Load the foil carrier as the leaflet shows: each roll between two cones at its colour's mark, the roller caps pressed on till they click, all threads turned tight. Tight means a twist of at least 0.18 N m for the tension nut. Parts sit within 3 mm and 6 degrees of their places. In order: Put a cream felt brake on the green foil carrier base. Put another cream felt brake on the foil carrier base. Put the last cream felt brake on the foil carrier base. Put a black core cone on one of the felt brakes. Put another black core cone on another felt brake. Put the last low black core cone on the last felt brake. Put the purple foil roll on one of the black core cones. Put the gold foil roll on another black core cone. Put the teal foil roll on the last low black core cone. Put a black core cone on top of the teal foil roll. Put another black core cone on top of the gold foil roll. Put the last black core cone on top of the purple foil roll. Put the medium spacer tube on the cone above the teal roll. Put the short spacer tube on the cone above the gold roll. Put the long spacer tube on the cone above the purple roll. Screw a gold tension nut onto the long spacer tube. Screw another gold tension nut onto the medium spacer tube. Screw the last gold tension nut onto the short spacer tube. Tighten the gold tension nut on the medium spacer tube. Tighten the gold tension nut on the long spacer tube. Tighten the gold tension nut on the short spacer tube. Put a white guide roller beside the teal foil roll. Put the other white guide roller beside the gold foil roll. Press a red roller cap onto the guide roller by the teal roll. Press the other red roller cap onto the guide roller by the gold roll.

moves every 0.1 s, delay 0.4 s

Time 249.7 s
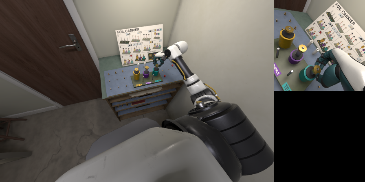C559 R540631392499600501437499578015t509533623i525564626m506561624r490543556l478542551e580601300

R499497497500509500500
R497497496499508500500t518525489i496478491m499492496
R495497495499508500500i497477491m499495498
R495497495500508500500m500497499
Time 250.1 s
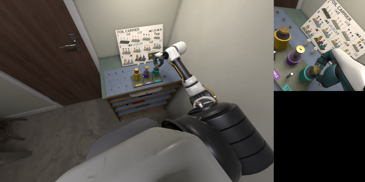C559 R540630392499600501446499584015t509532623i525564626m506561624r490543556l478542551e579603298

R494497495500508500500m500501501
R494497496500507501500
R494497496499511501500
R494497496499517501500
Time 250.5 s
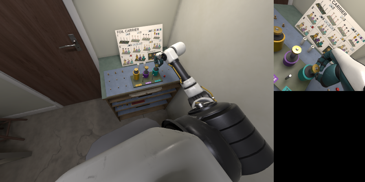C559 R540631392499600501456499590011t513534623i522566626m505554621r490543556l478542551e577604297

R494497496499518500500i497475490
R494497496500514500500
R494497497500510501500t508522491i497482494m500495497
R494497497500508501500
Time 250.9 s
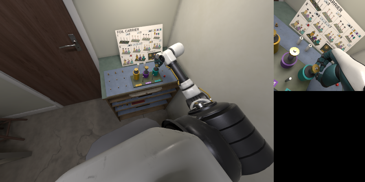C559 R540631392500600501467499594011t512535622i523566626m505555622r490543556l478542551e574607297

R494497497500508500500t509524490i495479493m500492497
R494497497500508500500
R495497497499511501500
R495498497499516501500t512517494i494478493m500492496
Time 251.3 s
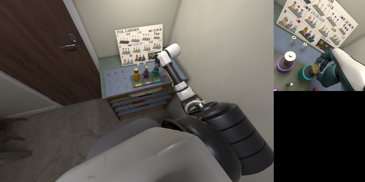C559 R540631392500600501486499599008t509536622i526565626m505554622r490543556l478542551e569610296

R495499496499521501500
R495499496499523501500
R495500496499523501500t511512495i496478492m500489495
R495500496499522500500
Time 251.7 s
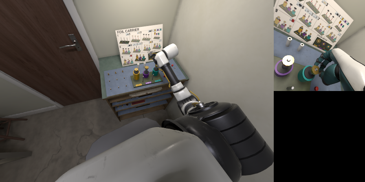C559 R540630392500600501499499600000t506550617i526563626m505553622r490543556l478542551e565612297

R495500495500522500500t511512495m499487494
R494500495500522500500i494480492
R494500495499523501500t511512495m498485493
R495500496499523501500
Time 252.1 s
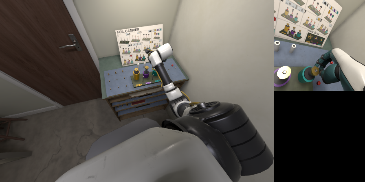C559 R540630392499600501530499595000t506551617i524560626m506555623r490543556l478542551e554615298

R495500495499518501500
R495500495499509500500
hold
hold
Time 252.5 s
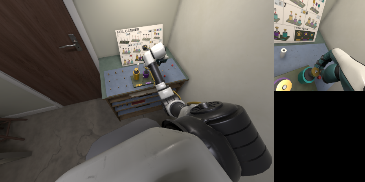C559 R540630392500600502558499581000t506553617i522558626m506557626r490543556l478542551e543616300

R499498498500500500500
hold
Ri499481493m499483491
hold
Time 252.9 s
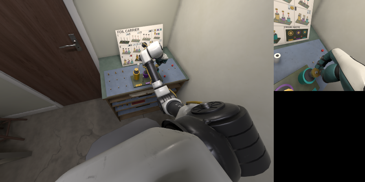C559 R541630392500600502571499571000t506553617i521557626m506558626r490543556l478542551e539615302

hold
R495500495499499501500t506505498i498490495m495487493r500499501l500500501
R493502493498499501500t504487504i500505499m496501497r500499502l501499503
R493502493t503470506i502519501m497513500r500497506l501498507
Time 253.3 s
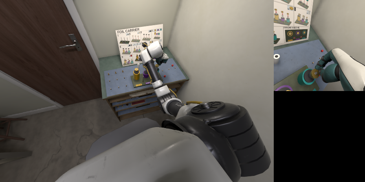C559 R541629393500600502571498571000t510553617i521555626m508558626r490543556l478542551e540614302

R494502494499498501500t503464507i500517500m499515500r500498508l500498504
R495503496499483501500t503459508i499515499m499512500
R496506498499463500500t505464505i499505499r500501503l500500502
R499508499499450500500t504470503m499501499r500500502
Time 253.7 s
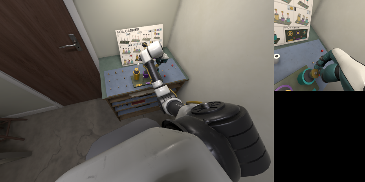C559 R541629393500600502571499571000t511554617i524556626m508559626r490542557l478541552e540614302

R501500500500447500500t500499501
R500497498500446500500t498510500l500500502
R498497498501446500500t498513500
R498497498501447501500
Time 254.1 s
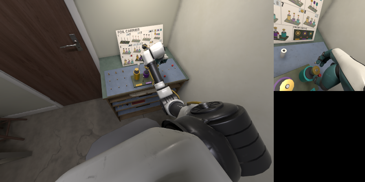C559 R540630392500600501552500585042t515517624i524574625m506574625r490540565l478539557e546616301

R498498499500448501500
R499498499500449501500
R499497500501451501500
R499497500501451501500
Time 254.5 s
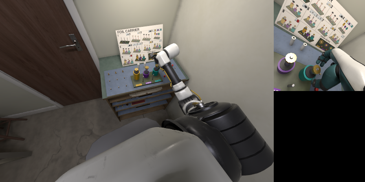C559 R540631392501600500479500598042t515517625i524574625m506573625r490540566l478539559e570610297

R498497499500450501500
R498497499500458501500
R498497499500477501500
hold
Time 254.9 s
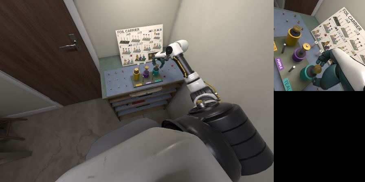C559 R540631392500600500420500560039t515520624i524574625m506573625r490540566l478539560e579599304

hold
hold
R499498498t500504500i500495500m500495500
R498498499
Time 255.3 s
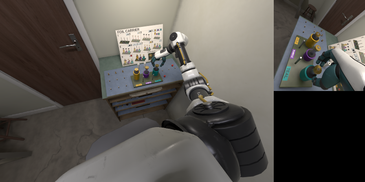C559 R540630392499600501400499509039t515520624i524574625m506573625r490540566l478539560e570595314

R498499499t500504500i500495500
Rt500504500i500495500m500495500
Rt500504500i500495500
Rt500505500i500495500m500495500
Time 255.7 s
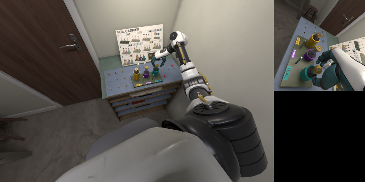C559 R540630392499600500400499509037t515521624i524573625m506572625r490540566l478539560e569595315

Rt500505500i500495500m501500500
Rt500505500i499500500
Rt500505499i499497499m500497499
Rt501515495i498491497m499490497r500500498l501500498
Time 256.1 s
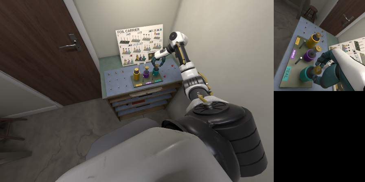C559 R539630392499600500400499509025t515526625i524566625m506566625r490540566l478539560e569595315

Rt502521492i498487496m499487495r500500497
Rt502520493l501500497
Rt502522492i498487496m500487495r500500497
Rr500500497l501500497
Rt502523492i498487496r500500497
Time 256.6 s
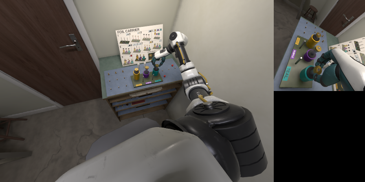C559 R539630392499600500400499509019t515530624i524564625m506565625r490540565l479539559e569595315

Rt502524491i498486495m499486494r500500497l500500498
R500498499500502499500t503529488i498484494m499484493r500500497l500500498
R500498499500509499500l500500498
R500498499500517500500r499501498l500501498
R500498499501522500500
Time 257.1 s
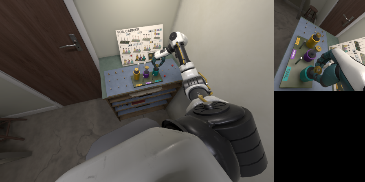C559 R539630392499600500400499509018t515530624i524563625m507565625r491540561l479539555e569595315

R500498499501523500500
R500498499500523500500r500501499l500501499
R500497499500523500500
R500497500500523500500t510527489m499483493r500501499
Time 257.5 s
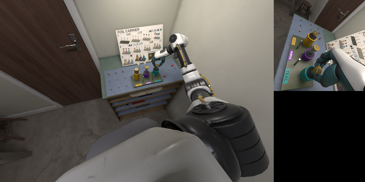C559 R539631392499600500403499524017t514531624i525562625m507565625r490540558l479540552e572596312

R500497501500522500500
R500497501501518500500t514528489m499482492r500502499
R501497501501512500500
R500499500500496500500t517528488
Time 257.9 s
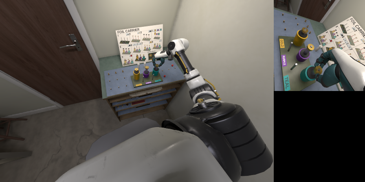C559 R539631392499600500416499554016t509532623i526561625m506565625r490541557l478541551e578598306

hold
hold
Rt517529488i495486495
hold
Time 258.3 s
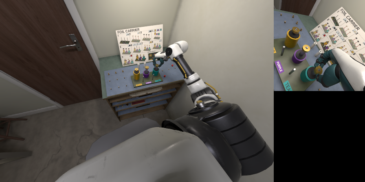C559 R539631392498600501428498569015t508532623i526560625m507566626r490543556l478541551e581600302

R499498499t511518494i497491497m499489495
R499497500t501504499i500498499m500498499
R497493499t499499500i500502500m500501500
R492486498t499497500i500504500m500503500
R483476496t501493500i501509500m500507500r500499501l500499501
R471469493500499499500t504490500i499511500m500509500r500499502l500499504
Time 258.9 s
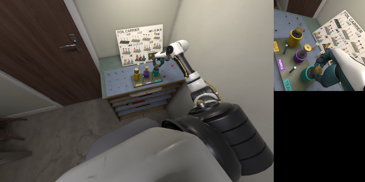C559 R539630392499600500423499564017t511531624i526560625m506566625r490543556l478541551e580599303

R465467491500498499500t504493500i498508500m500504499r500498506l500499503
R465474491t504497500i497504500m500501499r500499504l501499506
R470486492499499500500m500499500r500497504
R478502494499499499500r500498503l501499504
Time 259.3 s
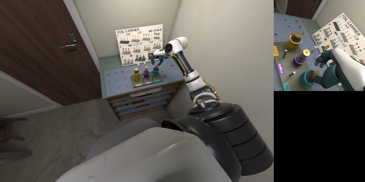C559 R534624391499600500423499564028t510526624i527567625m506571626r490542557l478541552e579599304

R485515496r500499503l500500502
R491528497500499500500l500500501
R495532497500498500500
R498526498r500501501
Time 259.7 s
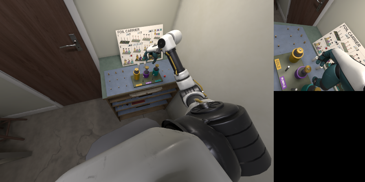C559 R522616388499600500422500563038t514520624i524573625m506574625r490540562l479539558e568603308

R499514499r500501501
R500506498r500501501
hold
R499498499
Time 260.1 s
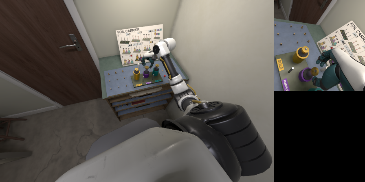C559 R519628387500600499421501561038t514520624i524573625m506574625r490539564l479539559e562609305

hold
Rt501504500i500496500m500495500
R500497498
Ri500496500m500495500
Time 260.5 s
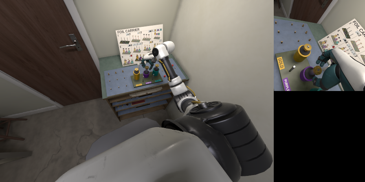C559 R519631387500600499421501561038t514520624i524573625m506574625r490540566l479539559e561610303

Rt500503501i500496500m500495500
Ri500496500m500495500
Rt500503500i500496500m500495500
Rt500505500i500496500m500498500
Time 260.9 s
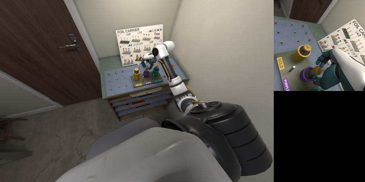C559 R519630387500600499421500561031t515524624i524570625m506569625r490540566l479539559e561610303

Rt500505500i500496501m500500499
Rt499500500i500496500
Rt500509498i499496499m500494498
Rt502520493i498491496m500488496r500500497l500500497
Rt502522492i498490496m499488496l501500497
